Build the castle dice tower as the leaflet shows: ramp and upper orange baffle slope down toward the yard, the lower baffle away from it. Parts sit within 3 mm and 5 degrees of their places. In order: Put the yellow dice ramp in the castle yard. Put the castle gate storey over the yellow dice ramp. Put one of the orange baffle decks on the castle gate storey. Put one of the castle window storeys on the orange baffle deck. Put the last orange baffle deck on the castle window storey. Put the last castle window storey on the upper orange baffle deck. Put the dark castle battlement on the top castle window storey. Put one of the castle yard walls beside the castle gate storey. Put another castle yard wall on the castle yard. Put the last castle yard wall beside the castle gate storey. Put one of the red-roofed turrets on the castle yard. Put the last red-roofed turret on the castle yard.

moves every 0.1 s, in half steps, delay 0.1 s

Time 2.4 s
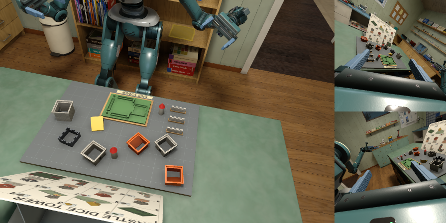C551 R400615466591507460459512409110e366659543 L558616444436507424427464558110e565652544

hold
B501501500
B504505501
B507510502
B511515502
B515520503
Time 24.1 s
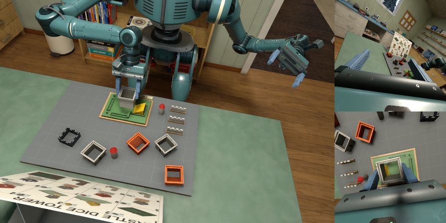C551 R481654390495594466401500514059e411608432 L614616396441507420423464553110e615652495

R546508508
R524506504
R511504501
hold
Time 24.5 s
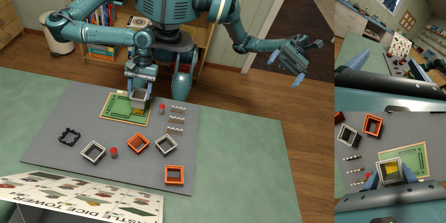C551 R490655392494594466401499516059e420610427 L614616396441507420423464553110e615652495

hold
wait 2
R500500500500502500500
hold
hold
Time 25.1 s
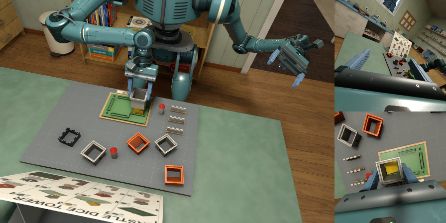C551 R490655392494594466401499516059e420610427 L614616396441507420423464553110e615652495

hold
R500502500
R500506500
R500510500499502498500
R500510500
R501510502
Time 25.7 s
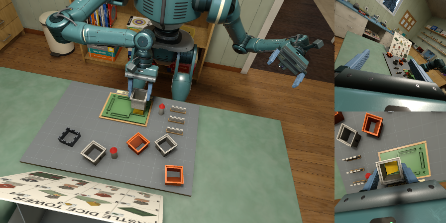C551 R490656392494594466401500517059e420611427 L614616396441507420423464553110e615652495

R500510500
R500512500
R500512500
R500518500
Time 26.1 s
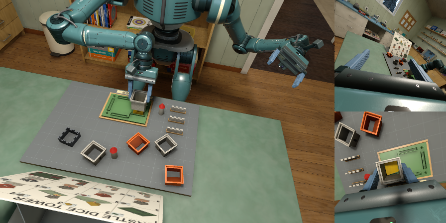C551 R490659392494594466401500517059e420612427 L614616396441507420423464553110e615652495

R500522500
R500520500
R500514500
R500512500
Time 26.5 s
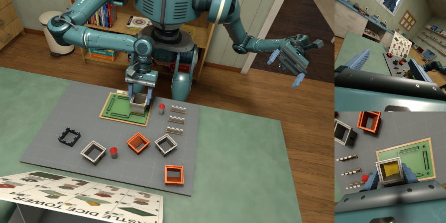C551 R490663392494594466401500517059e420614428 L614616396441507420423464553110e615652495

R500510500
R500510500
R500508500
hold
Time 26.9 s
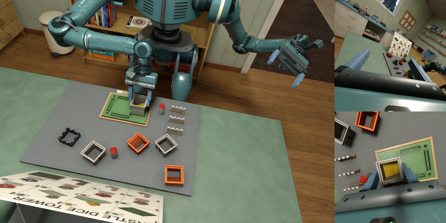C551 R490665392494594466401500517059e420615428 L614616396441507420423464553110e615652495

hold
R500502500500500500515
hold
hold
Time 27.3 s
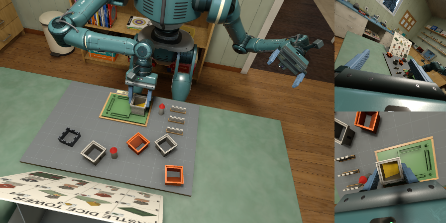C551 R490666392494594466401500517064e420615428 L614616396441507420423464553110e615652495

hold
R500498500
R500488500
R500476500
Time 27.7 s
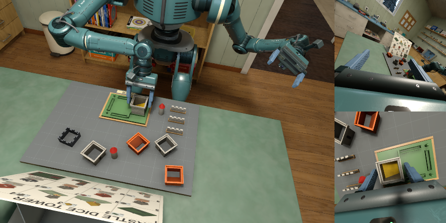C551 R490665392494594466401500517074e420615428 L614616396441507420423464553110e615652495

R501456496500504500500
R502438485500508500514
R504438453500518500500
R506452424500528500500
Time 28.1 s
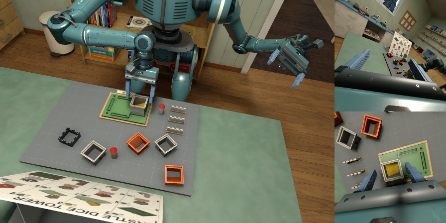C551 R490655389493594466402500521084e421611427 L614616396441507420423464553110e615652495

R506472405500534500500
R509492398500534500500
R508512394500532500500
R509530400500532500500
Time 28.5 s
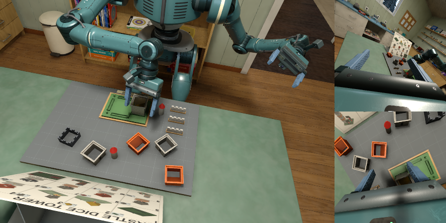C551 R492651369485594470410500544088e432607421 L614616396441507420423464553110e615652495

R506550417498530501500
R504560439498526501500
R502558462498520501500
R502546479498514499500
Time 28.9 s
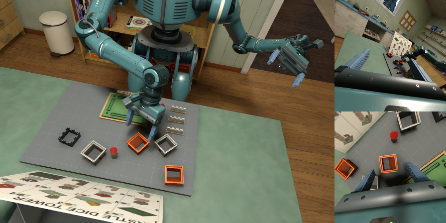C551 R493661354479594474421499561088e447608418 L614616396441507420423464553110e615652495

R502530491498508499500
R499514496
hold
R500502500500500500500
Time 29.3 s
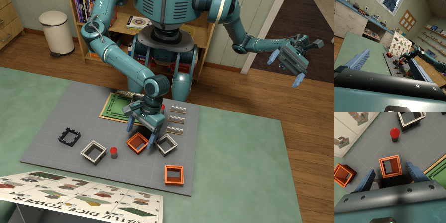C551 R493666352478594474424500565088e451611418 L614616396441507420423464553110e615652495

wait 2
R498508499500500500486
R495516495
R494524493502502501500
R496528495
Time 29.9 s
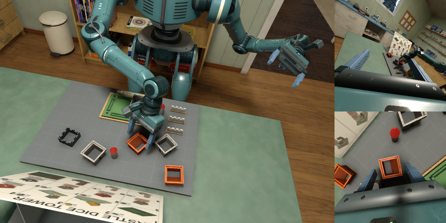C551 R492668352478594474424500565075e451611419 L614616396441507420423464553110e615652495

R499526496
R498522499
R499514498
R500510500
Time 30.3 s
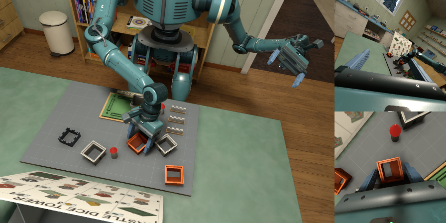C551 R492673351477594475425499566074e453613419 L614616396441507420423464553110e615652495

hold
hold
hold
R500500500500500500480
hold
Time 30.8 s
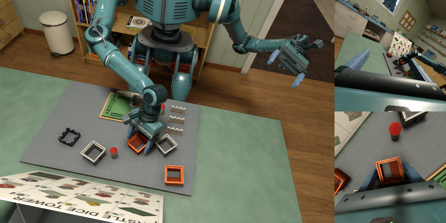C551 R492674351477594475425499566074e453614419 L614616396441507420423464553110e615652495

hold
hold
hold
hold
R500500500500500500493
R500500500500500500504
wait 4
R500490500
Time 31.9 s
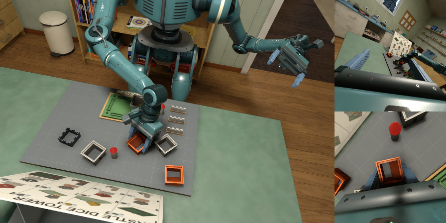C551 R492674351477594475425499566059e453614419 L614616396441507420423464553110e615652495

R500476500
R501452504500494500500
R500434515500488500500
R500424537500478500500
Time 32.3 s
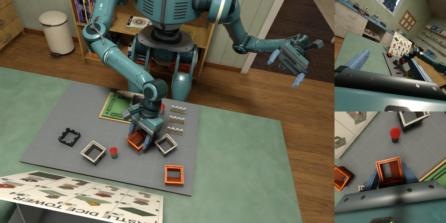C551 R492667352478594474423499564059e452612419 L614616396441507420423464553110e615652495

R501426562500470500500
R502436582500468500500
R504450595500468500500
R504466605500468500500
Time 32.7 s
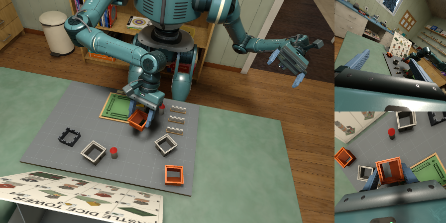C551 R492653365484594469411500546059e438607419 L614616396441507420423464553110e615652495

R503482605502468499500
R501498599502470501500
R502512589502474501500
R502524566502480499500
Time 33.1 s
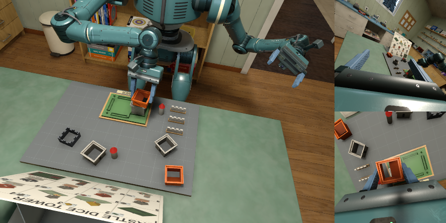C551 R493649386491594466403500526059e427607423 L614616396441507420423464553110e615652495

R502526545502484499500
R503520524
R501510510500496500500
hold
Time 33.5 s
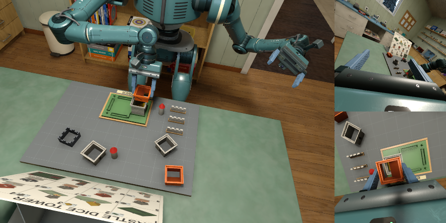C551 R493654394494594466401500517059e423610426 L614616396441507420423464553110e615652495

hold
hold
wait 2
R496502495
R491506490
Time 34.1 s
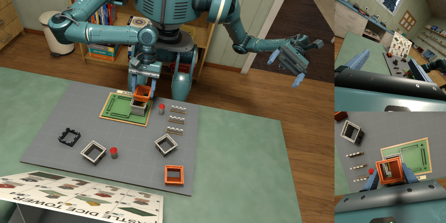C551 R493654394495594466401500516059e423610426 L614616396441507420423464553110e615652495

R487508489501502502500
R485508490
R490508493
R495508495
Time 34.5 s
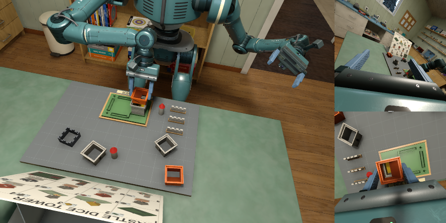C551 R490655392494594466401499517059e421610426 L614616396441507420423464553110e615652495

R498510499
R499510498
R500512500
R500512500
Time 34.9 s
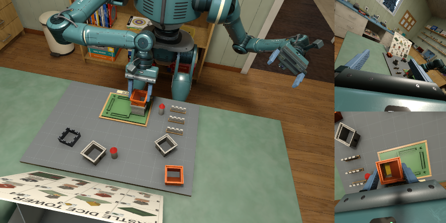C551 R490658392494594466401499517059e421611427 L614616396441507420423464553110e615652495

hold
hold
hold
R500500500500502500515
hold
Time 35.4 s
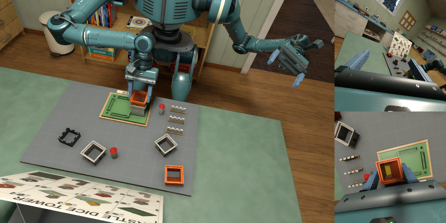C551 R490659392494594466401499517059e421612427 L614616396441507420423464553110e615652495

R500500500500500500500
hold
R500494500
R500486500e499484496
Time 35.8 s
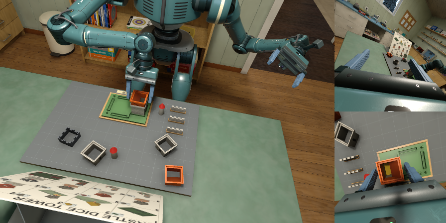C551 R490659392493594466402499517074e421612427 L614616396441507420423464553110e615652495

R503468497500498500500
R504450493500494500500
R515442479500486500514
R526450459500474500500
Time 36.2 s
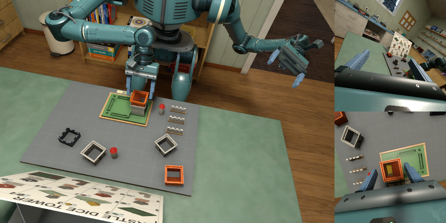C551 R491651391495594466401499514074e421608426 L614616396441507420423464553110e615652495

R540464441500466500500
R547476431500464500500
R551488423500464500500
R551498423500464500500
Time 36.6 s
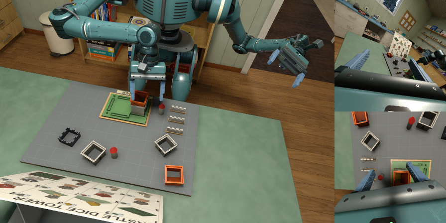C551 R499644378503594466400499491088e427603422 L614616396441507420423464553110e615652495

R549510424499464498500
R549522424498464499500
R546536429498462499500
R542550436498462501500
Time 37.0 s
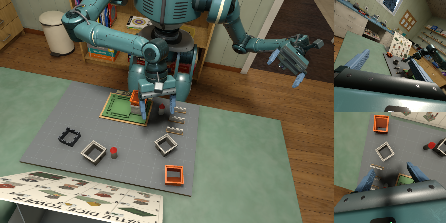C551 R509647362512594468406500465088e438602419 L614616396441507420423464553110e615652495

R535560449500466500500
R527564463499470498500
R516560477498474499500
R509548487498480501500
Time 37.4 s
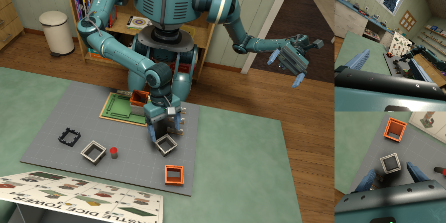C551 R516659352519594472417500444088e449606418 L614616396441507420423464553110e615652495

R504532493500488500500
R503516497500494500500
hold
R500502500
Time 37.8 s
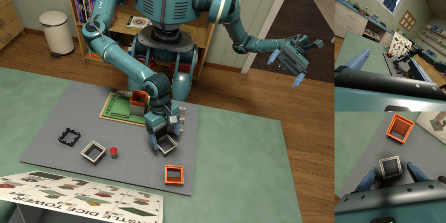C551 R517665351521594474423500437088e452610418 L614616396441507420423464553110e615652495

hold
hold
hold
R501508498500500500486
R503516495
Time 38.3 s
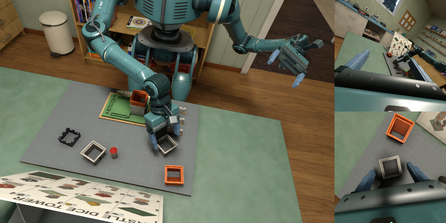C551 R517665351521594474422500437088e452610418 L614616396441507420423464553110e615652495

R505526495
R505528495
R504528499
R500524500
